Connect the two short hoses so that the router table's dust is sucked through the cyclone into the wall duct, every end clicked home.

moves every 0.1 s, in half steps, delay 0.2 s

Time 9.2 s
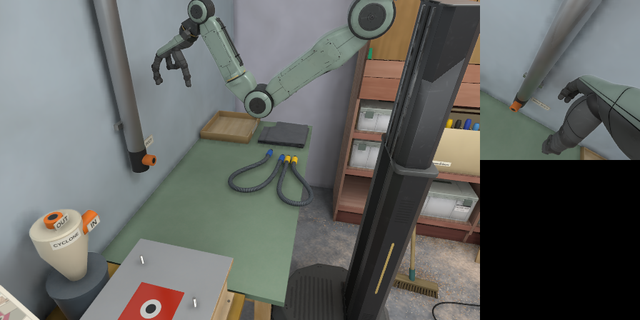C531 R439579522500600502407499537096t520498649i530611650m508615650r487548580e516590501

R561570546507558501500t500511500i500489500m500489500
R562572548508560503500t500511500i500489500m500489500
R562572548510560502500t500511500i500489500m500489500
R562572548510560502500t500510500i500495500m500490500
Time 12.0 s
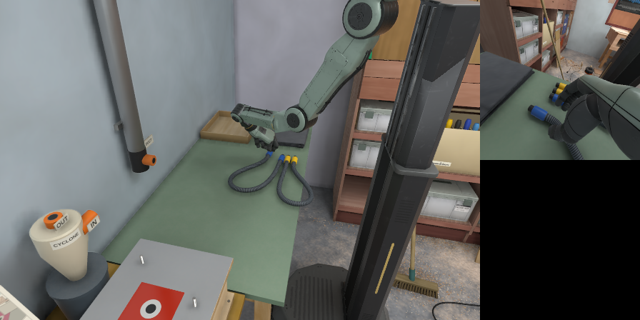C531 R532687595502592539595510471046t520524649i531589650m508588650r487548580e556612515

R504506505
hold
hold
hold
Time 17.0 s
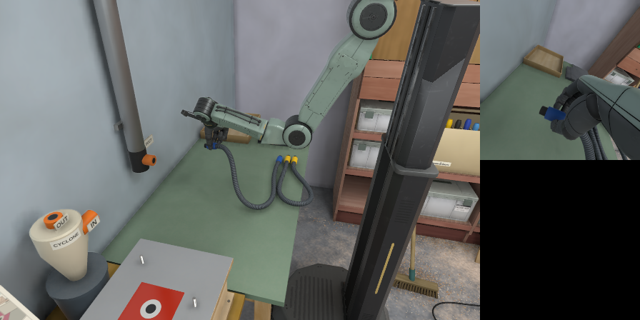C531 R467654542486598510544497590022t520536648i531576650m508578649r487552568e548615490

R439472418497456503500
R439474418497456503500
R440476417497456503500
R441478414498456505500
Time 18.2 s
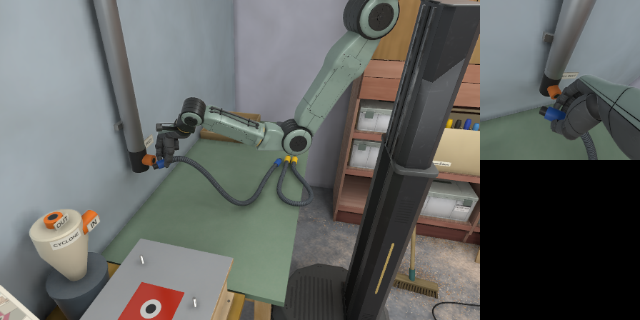C531 R428639483476596488447497585022t520536648i531576650m508578649r487552568e543613476

R451490406501460513500
R452492408501460513500
R452492408501460513500
R452492408499462513500
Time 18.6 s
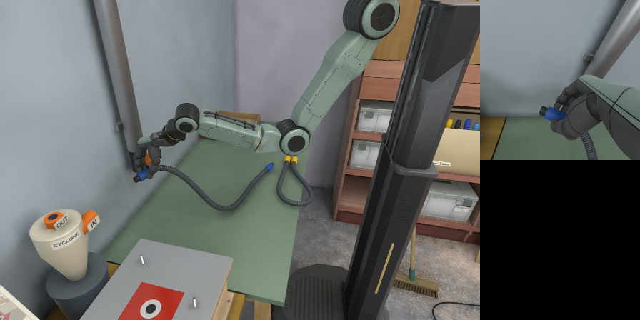C531 R417637462474595482424491565022t520536648i531576650m508578649r487552568e539611471

R456494412499466513500
R461494419500470511500
R469496433501476508500
R476498449499484507500
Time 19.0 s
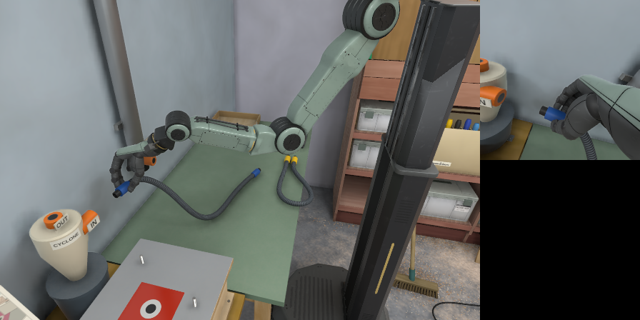C531 R407635441471593476410483541022t520536648i531576650m508577649r487552568e534607467

R486500467497492503500
R493500483
R498500494
R499498498501500502500
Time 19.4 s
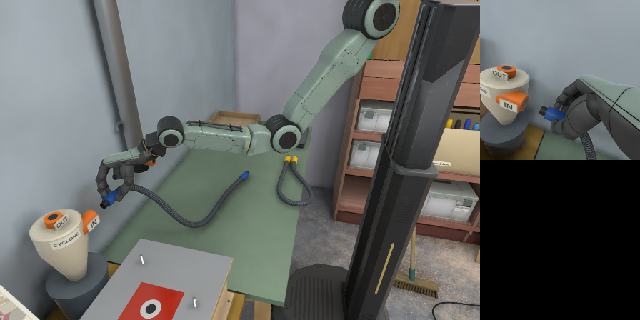C531 R402635431471592473407480531022t520536648i531576650m508577649r487552568e530604464

R500498500
hold
R500500500
R498500490
R495498478498500501500
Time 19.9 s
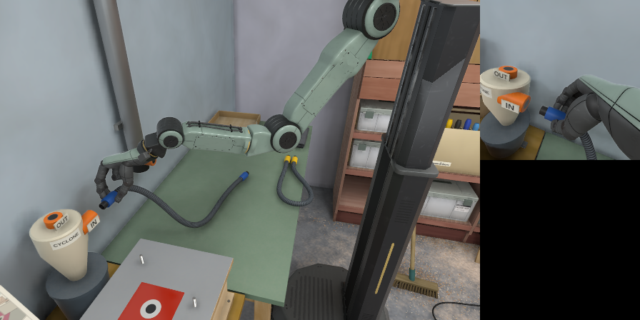C531 R402635430470592473407479531022t520536648i531576650m508577649r487552568e530604464

R491498469
R492500466497500499500
R494500472
R497500482
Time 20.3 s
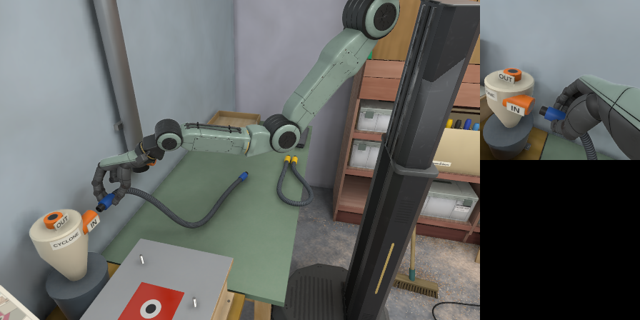C531 R401635426470591472407479531022t520536648i531576650m508577649r487552568e529602462

R497498488
R496498491
R496500495
R497504497
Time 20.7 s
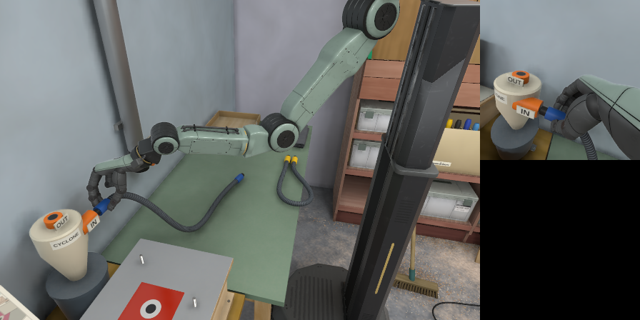C531 R400635421470591471407480532022t520536648i531576650m508577649r487552568e527601459

R497506499
R497504497
R497502493
R496500486
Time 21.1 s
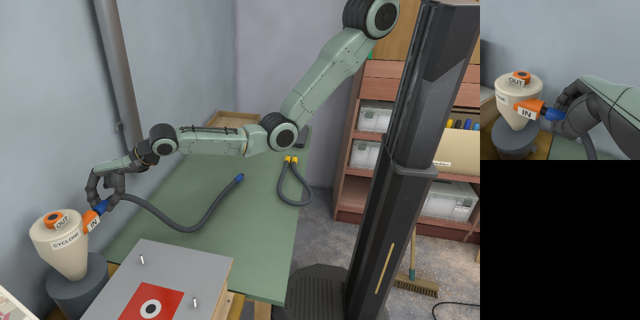C531 R399635420470591471407480532022t519536648i531576650m508578649r487552568e526600459

R496500480
R495498474
R496500471
R496500469t507529490m500485494
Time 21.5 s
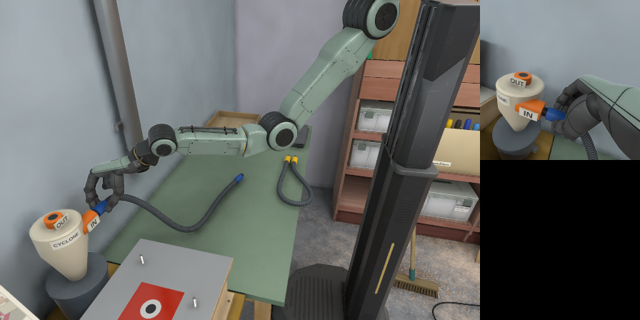C531 R398635419470591471407480532022t518536648i531576650m508578649r487552568e525599458

R496502465
R496502465
Rt506530489i498486495m499486494
R496502469
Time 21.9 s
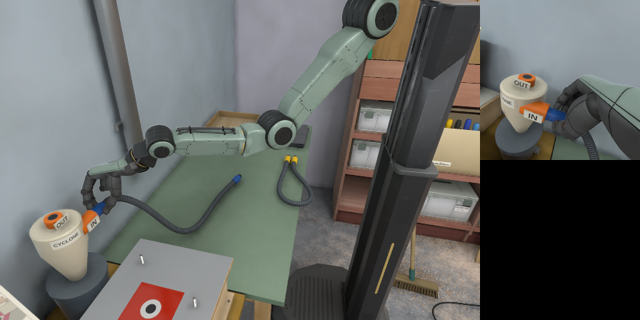C531 R398635417470591472408480532022t517536648i531575650m508578649r487552568e524597456

hold
hold
R502502490
R505502507
